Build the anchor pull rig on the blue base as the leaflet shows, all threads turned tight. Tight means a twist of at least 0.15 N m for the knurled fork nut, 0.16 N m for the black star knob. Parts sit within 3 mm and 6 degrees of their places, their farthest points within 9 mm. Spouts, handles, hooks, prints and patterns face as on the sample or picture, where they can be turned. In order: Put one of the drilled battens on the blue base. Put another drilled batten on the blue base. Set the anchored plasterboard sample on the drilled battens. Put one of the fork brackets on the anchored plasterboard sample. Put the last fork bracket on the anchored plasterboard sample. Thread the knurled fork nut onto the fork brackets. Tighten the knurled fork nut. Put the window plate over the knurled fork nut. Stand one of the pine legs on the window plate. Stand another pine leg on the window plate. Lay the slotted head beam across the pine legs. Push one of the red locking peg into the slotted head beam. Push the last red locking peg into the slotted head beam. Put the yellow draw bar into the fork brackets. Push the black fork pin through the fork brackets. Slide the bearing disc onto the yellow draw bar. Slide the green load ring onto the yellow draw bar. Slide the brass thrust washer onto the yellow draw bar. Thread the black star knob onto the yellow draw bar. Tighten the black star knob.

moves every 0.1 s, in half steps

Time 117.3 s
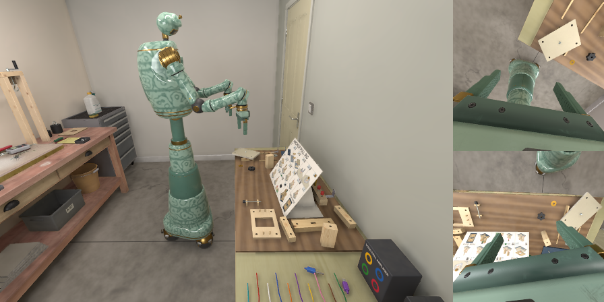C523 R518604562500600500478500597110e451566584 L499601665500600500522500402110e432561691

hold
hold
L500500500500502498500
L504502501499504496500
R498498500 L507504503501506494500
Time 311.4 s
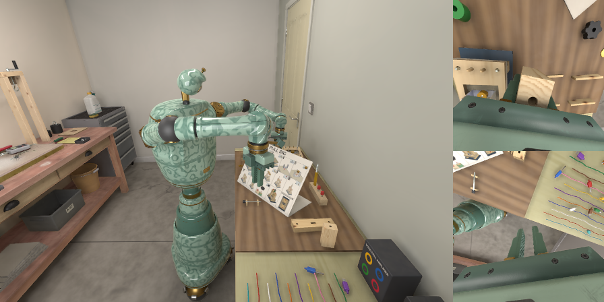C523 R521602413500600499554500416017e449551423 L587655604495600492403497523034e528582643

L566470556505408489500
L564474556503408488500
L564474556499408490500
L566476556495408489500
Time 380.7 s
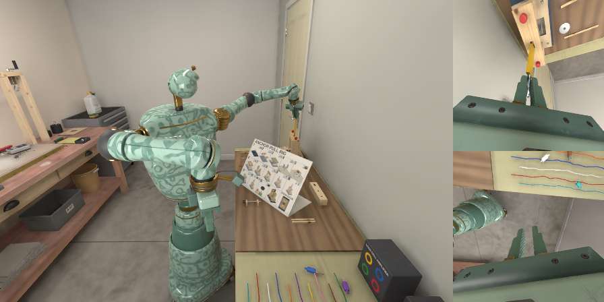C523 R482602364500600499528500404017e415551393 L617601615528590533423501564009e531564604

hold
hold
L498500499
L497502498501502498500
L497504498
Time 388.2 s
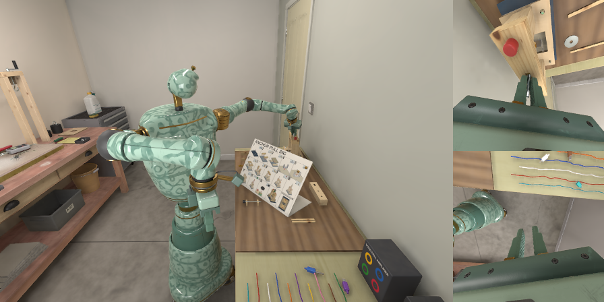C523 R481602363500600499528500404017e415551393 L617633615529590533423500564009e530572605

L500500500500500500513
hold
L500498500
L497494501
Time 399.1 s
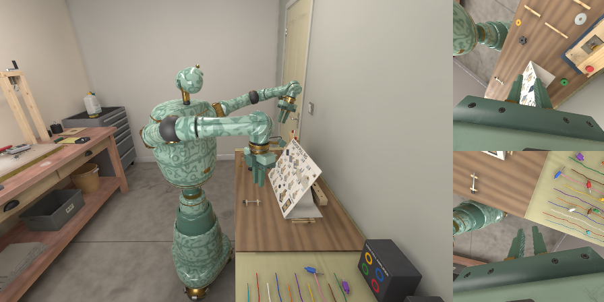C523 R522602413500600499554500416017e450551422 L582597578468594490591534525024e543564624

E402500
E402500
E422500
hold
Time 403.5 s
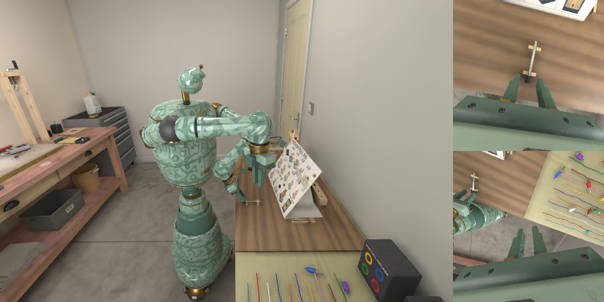C523 R522602412500600499554500416017e450551422 L514675487550586497496500400034e531590530

L502526501
L500526500
L498524499
L499514502
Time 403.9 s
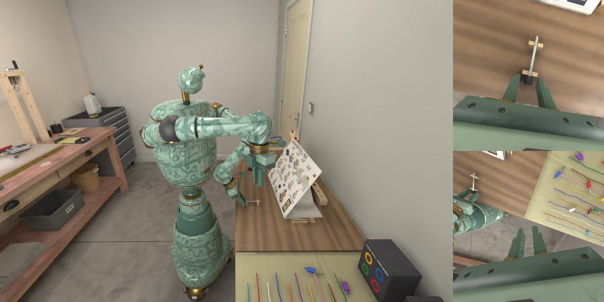C523 R522602412500600499554500416017e450551422 L514681487550586498496500400034e530594530

hold
hold
hold
L498498499500500500466
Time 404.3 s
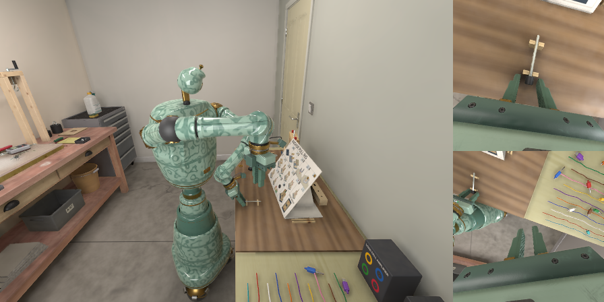C523 R522602412500600499554500416017e450551422 L514682487550586497496500400034e530594530

hold
hold
hold
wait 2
L500482500
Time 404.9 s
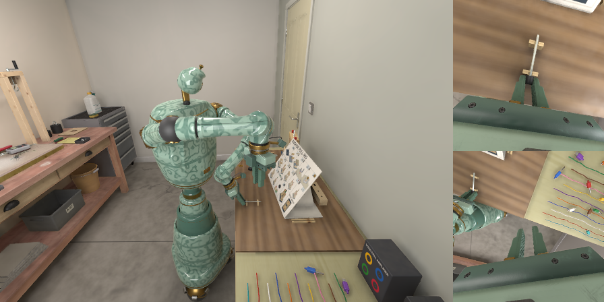C523 R522602412500600499554500416017e450551422 L514681487550586498496500400014e530594530

L501460502e511476504
L508438509e522458511
L518424516e528442519
L535410530e538428535
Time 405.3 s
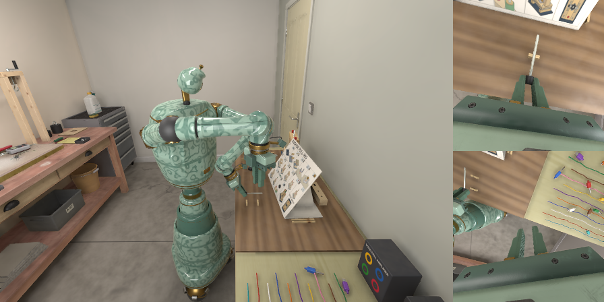C523 R522602412500600499554500416017e450551422 L517667490550587497495499400014e534585532

L550402542501502498500e549418557
L554398548
L556398549
L558400551
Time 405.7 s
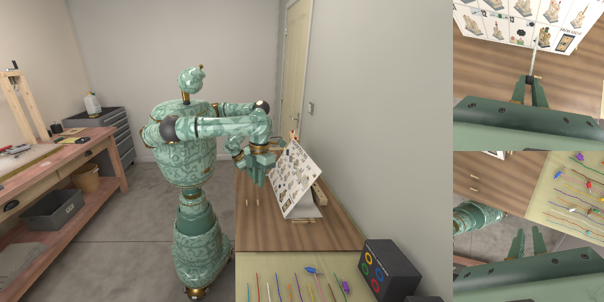C523 R522602412500600499554500416017e450551422 L527647499550586496494499400014e544566547

L559404554502502501500
L562414563
L565426574e519456621
L569446588501502498500
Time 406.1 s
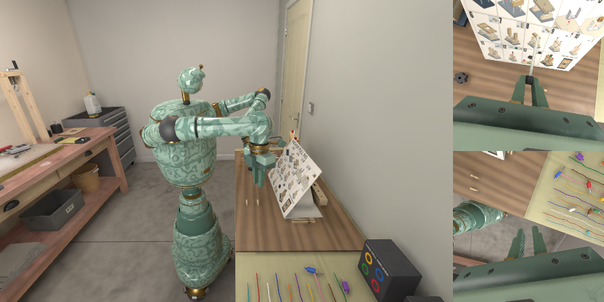C523 R522602412500600500554500416017e450551422 L543626515550586495492499400014e550553571

L571464597
L570476601502502501500
L566482606502502501500
L560486610501502498500
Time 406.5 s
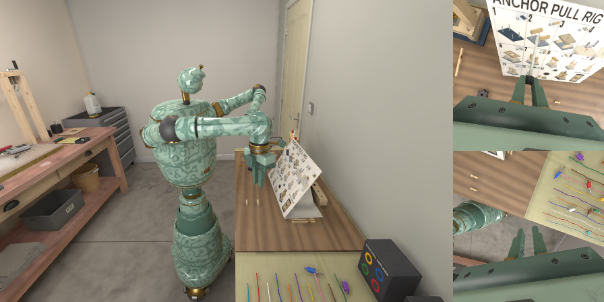C523 R522602412500600500554500416017e450551422 L558621537550586494490499401014e548552604

L556488611501504498500
L551492612e442568641
L546494615502502501500e430596631
L543496618502502501500e416602617
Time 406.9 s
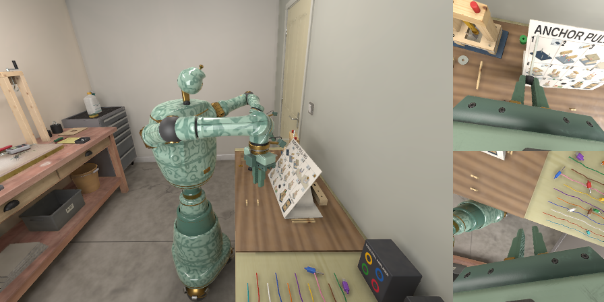C523 R522602412500600500554500416017e450551422 L569619562550586492487499401014e535567635

L540500621502502499500e406598595
L535514619502502499500e404588575
L529532616501502498500e400560561
L525554610502502499500e405526550
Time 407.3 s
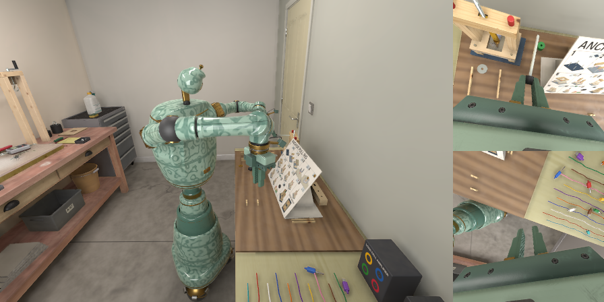C523 R522602412500600499554500416017e450551422 L576624587550586491484499401014e514585653

L520570605e417500539
L515582595e433492528
L511590587500502500500e448486520
L510596585e464478514
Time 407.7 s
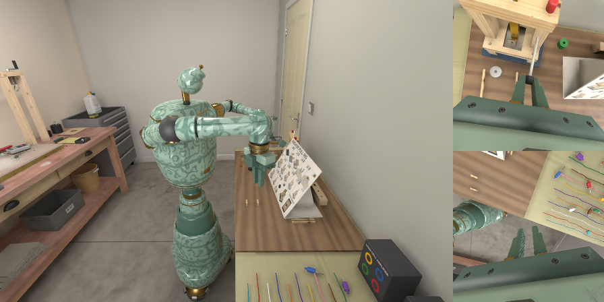C523 R522602412500600499554500416017e450551422 L580643607550586491483499402014e499584659

L508596582e484476505
L506592571501500498500e502480501
L506584554e516488496
L516556530e532490491
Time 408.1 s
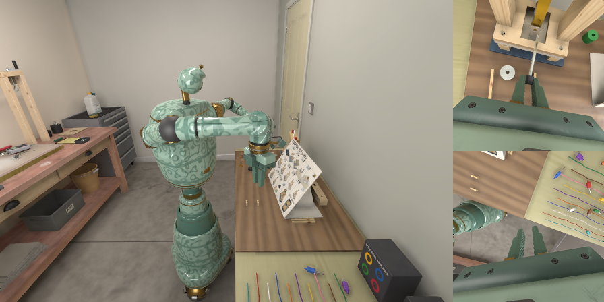C523 R522602412500600499554499416017e450550422 L582660620551585490482499402014e499580659

L525530508502500501500e537496488
L517512499
hold
hold
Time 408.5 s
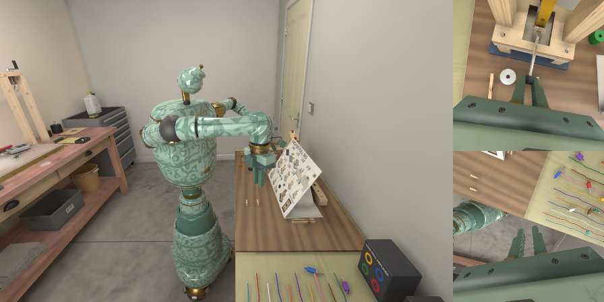C523 R522602412500600499554500416017e450550422 L585664621551586491482500402014e504580658

hold
hold
hold
L503500497
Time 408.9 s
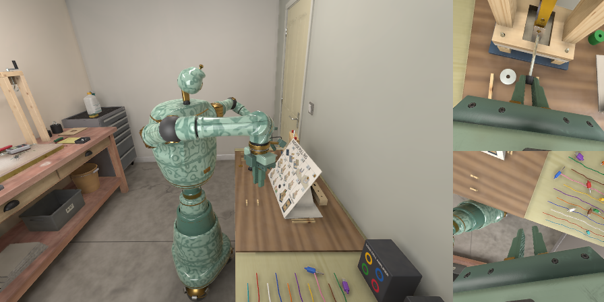C523 R522602412500600499554500416017e450550422 L585664621551586491482500402014e504580658

L506498495
L507498498
L509500499
L509500499
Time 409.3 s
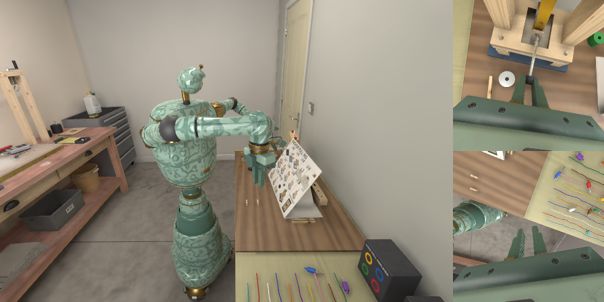C523 R522602412500600499554500416017e450550422 L587664620551586491482500402014e505580657

L506498500
hold
hold
L500500500
hold
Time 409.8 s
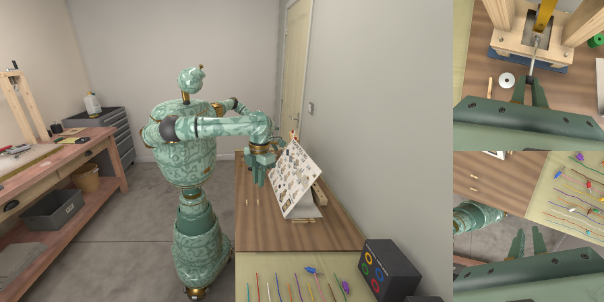C523 R522602412500600499554500416017e450550422 L588664620551586491482500402014e506580657

L502498499
L513498498
L526500496
L531500495499502502500
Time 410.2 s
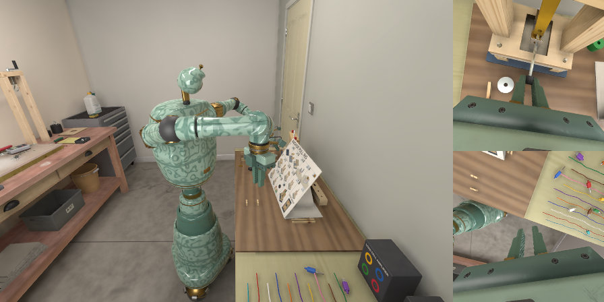C523 R522602412500600499554500416017e450550422 L592664619550586491482500402014e509580655

L529498494
L518498497
L504498499501500498500
hold
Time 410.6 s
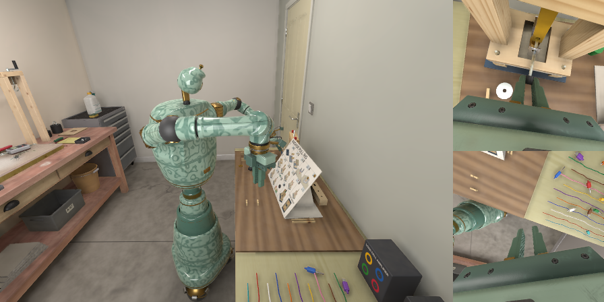C523 R522602412500600499554500416017e450550422 L595664619550586491482500402014e513580654

hold
L511500497
L523500494
L526498496
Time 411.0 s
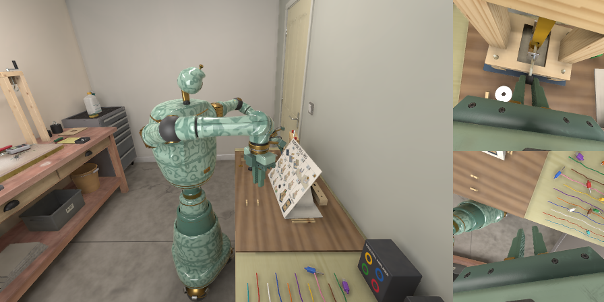C523 R522602412500600499554500416017e450550422 L598664618550586491482500402014e515580653

L525498495
L522498496
L522498496
L513498498
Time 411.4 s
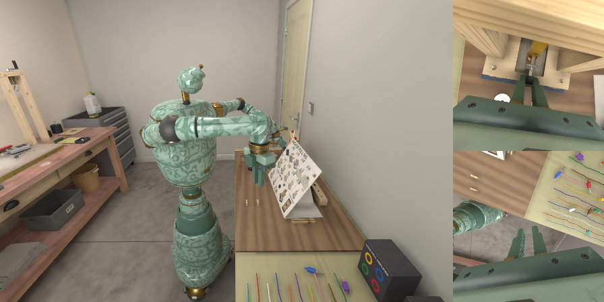C523 R522602412500600499554500416017e450550422 L603664617550586490482500402014e519580650

hold
hold
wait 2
L507500498
L516500496
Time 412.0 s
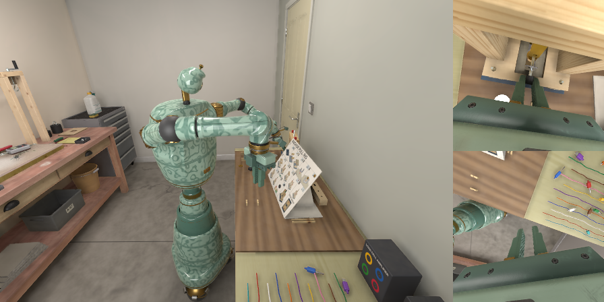C523 R522602412500600499554500416017e450550422 L604664617550586490482500402014e520580649

L518498495
L516498496
L509498499
hold
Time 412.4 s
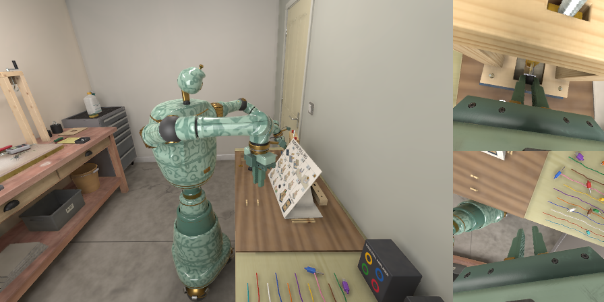C523 R522602412500600499554500416017e450550422 L607664617550586491482500402014e523580648

hold
L504500499
L506500500
L506500500500502500500
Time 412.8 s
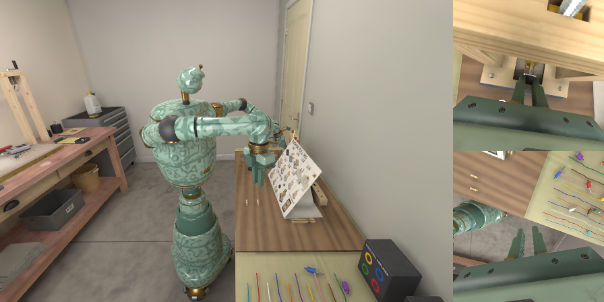C523 R522602412500600499554499416017e450550422 L607664617550586490482500402014e523580647

hold
hold
L502500499
L498500499
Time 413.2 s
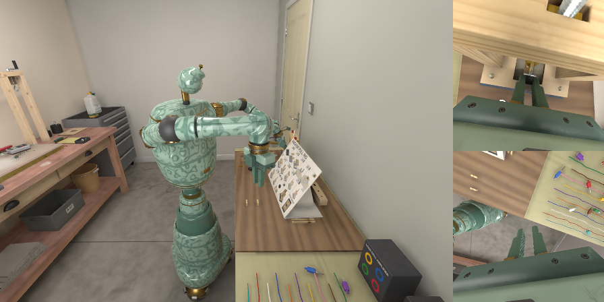C523 R522602412500600499554500416017e450550422 L607664617550586490481500402014e523580647

L498500499500502500500
hold
hold
hold
L496500499
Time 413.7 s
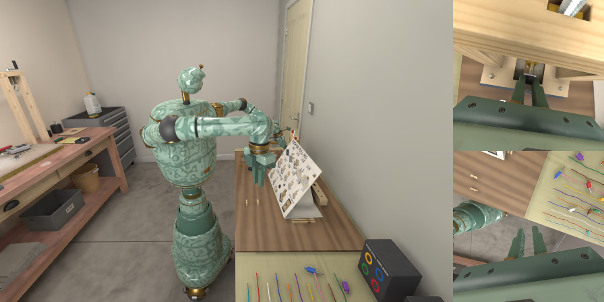C523 R522602412500600499554500416017e450550422 L607664617550586490481500402014e523580647

hold
hold
hold
L498500499500502500540
L498500499500502500540
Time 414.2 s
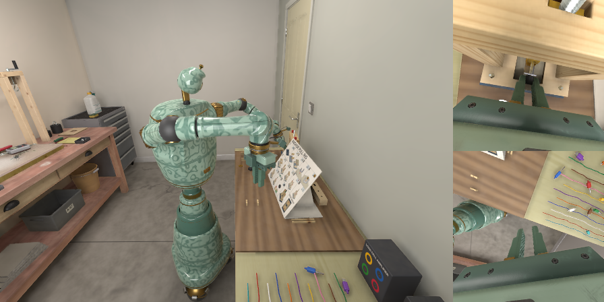C523 R522602412500600499554500416017e450550422 L607664617550586490481500402015e522580648

L498498499500502500539
L500498500
hold
hold
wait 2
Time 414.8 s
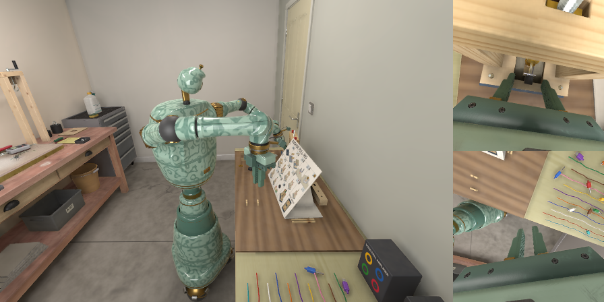C523 R522602412500600499554500416017e450550422 L607664617550586490480500402054e522580648

L491492501
L478480504
L466470508499496504500
L460468515495490509500
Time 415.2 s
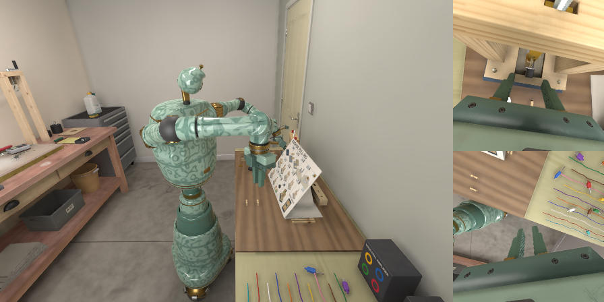C523 R522602412500600499554500416017e450550422 L603661618549587490481500402054e518580651

L459488523492478519500e475502513
L462522534489464534500e503506497
L466544544491452543500e526504485
L465548546494448546500
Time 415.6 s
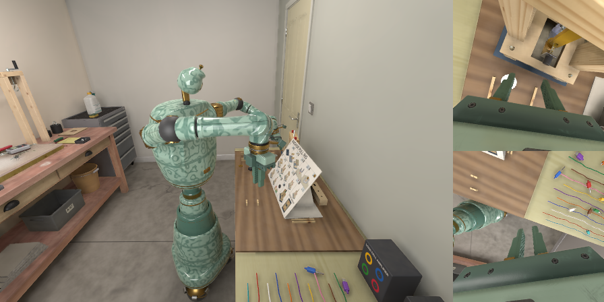C523 R522602412500600499554500416017e450551422 L595664625530595494508491401054e517580651

L466544544497448543500
L467540538501452538500
L476538530502466528500
L489536515502484513500
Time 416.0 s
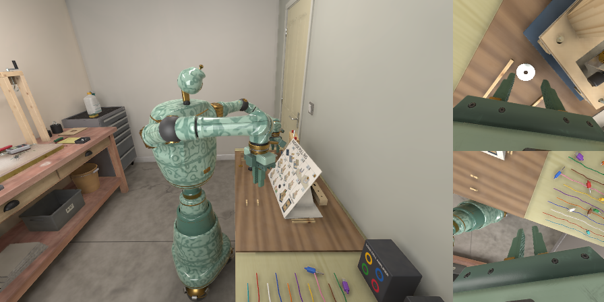C523 R522602412500600499554499416017e450551422 L588672633505600498541497409054e525581645

L496528505
L498512501502498501500
hold
hold
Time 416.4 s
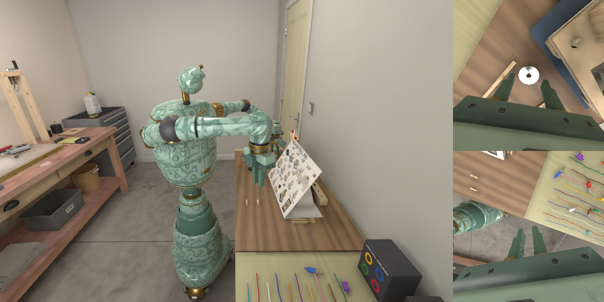C523 R522602412500600499554500416017e450551422 L587677634501600500546499411054e528582644

hold
hold
L500510500
L502522501
L502528501
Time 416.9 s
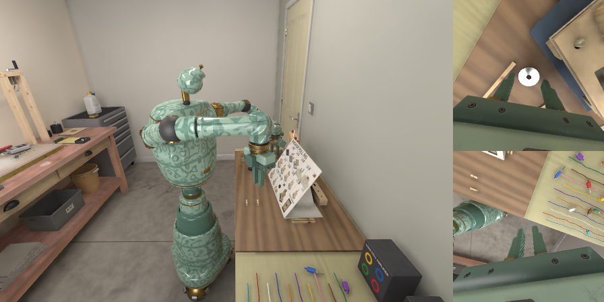C523 R522602412500600499554500416017e450551422 L588680634501600500545499411054e529583642

L500526500
L500514500
hold
hold
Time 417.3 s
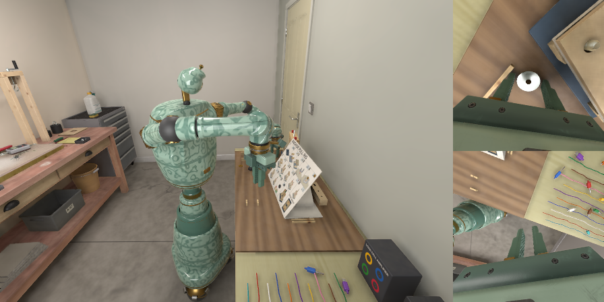C523 R522602412500600499554500416017e450551422 L588684634501600500545499411054e531584641

L498498499500500500460
L498498499500500500460
L500500500500500500490
L500500500500500500490
L500498500500500500490
hold
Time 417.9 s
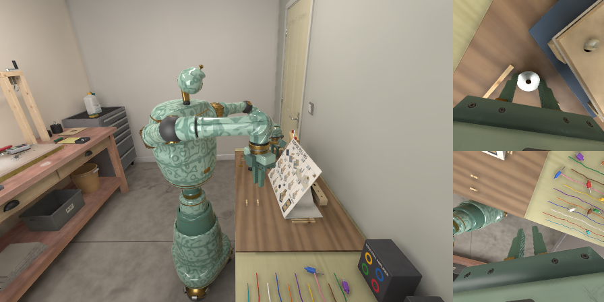C523 R522602412500600499554500416017e450551422 L588683634501600500545499411042e531584641

hold
L498482499
L498460499
L501434498498498499500
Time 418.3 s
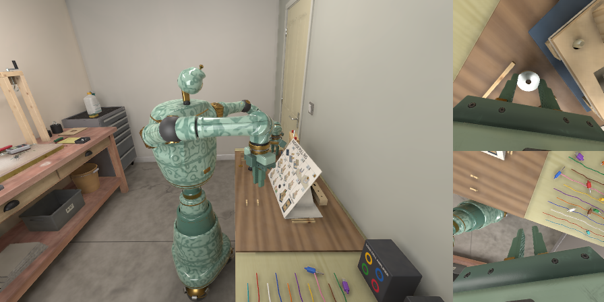C523 R522602412500600499554500416017e450551422 L588677634501600499546499411042e529583643

L505414497500492500500
L511398493500476500500
L519390487499460502500
L531390482499444502500
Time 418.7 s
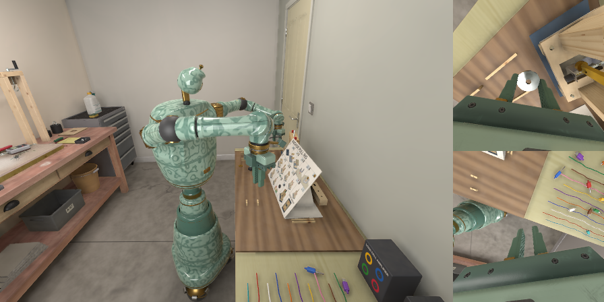C523 R522602412500600499554500416017e450551422 L591655632501600499564498424042e523579648

L539394476500430500500
L544398474500420500500
L544398472499416502500
L544398472499416502500
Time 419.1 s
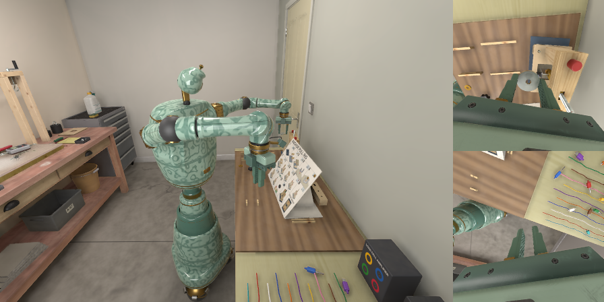C523 R522602412500600499554500416017e450551422 L601632626501600499597499474042e528577643

L546398472502416501500e544472457
Re499496502 L546398472502416501500e547462450
L544406474500418500500
L539450476500426500500
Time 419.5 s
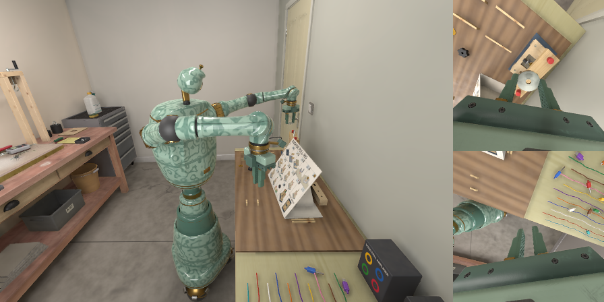C523 R522602412500600499554499416017e450550423 L610611621501600498593500537042e538570632

L531498480500440500500
L517526491501464498500
L505532497
L500520500500498500500
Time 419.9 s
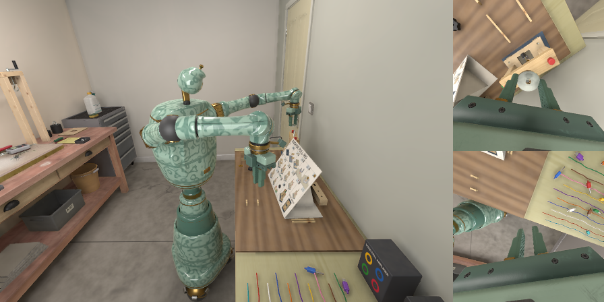C523 R522602412500600499554500416017e450550423 L614616619501600499582499557042e541571628

hold
hold
hold
hold
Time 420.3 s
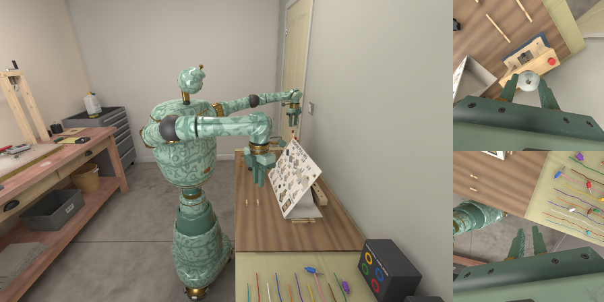C523 R522602412500600499554500416017e450550423 L614617619501600499582500557042e542571627

L504508495
L509518486499500498500
L512524483
L511522485
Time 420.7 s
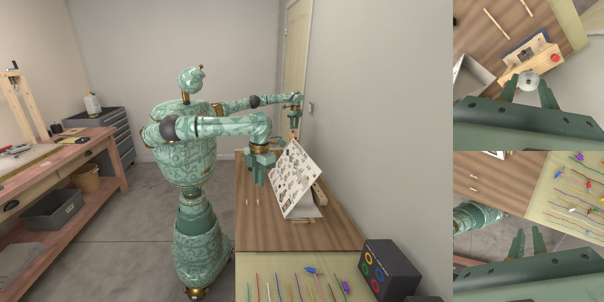C523 R522602412500600499554500416017e450550423 L616621616502600499582499557042e543572626

L507516492
L501512496
L498508499
L498506501
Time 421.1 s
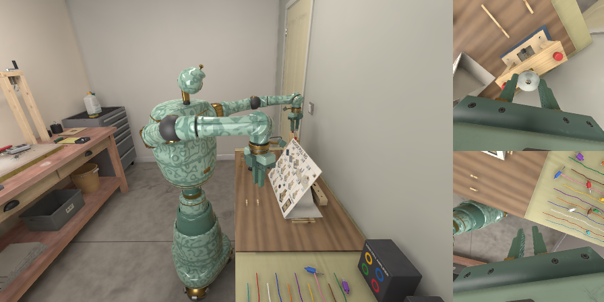C523 R522602412500600499554500416017e450550423 L617623615502600499582499557042e544573624

hold
L500500500
hold
hold
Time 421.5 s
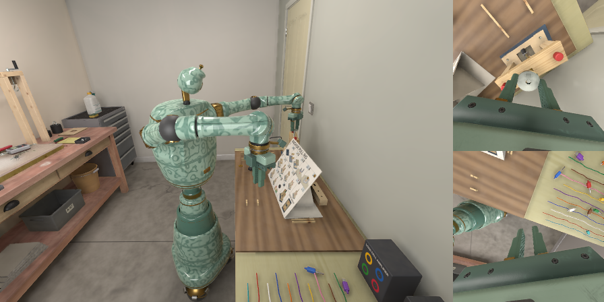C523 R522602412500600499554500416017e450550423 L617624615502600498582499557042e544574624

L499516502
L499532504
L499538504
L501538502
